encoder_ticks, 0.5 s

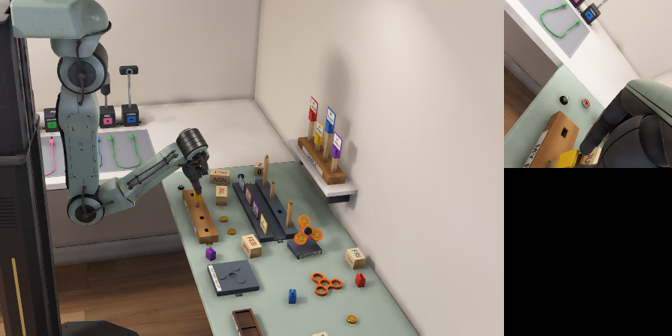R joints -2 -8 136 44 -110 -76, 379 148 882, 25 8 -96, -10 99 6, 5, tips 20 38 149, 21 73 151, 8 52 89, -13 49 80. Torso joints 612. Base. Camera 259 -1563 1945, 14 85 -50, 99 -13 6
2027,1959,3600,2552,801,1182,5,20,38,149,21,73,151,8,52,89,-13,49,80,612,0,0,2048

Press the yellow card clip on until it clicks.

2028,1947,3574,2544,827,1155,0,20,48,149,23,62,150,7,52,89,-13,49,80,611,0,0,2048
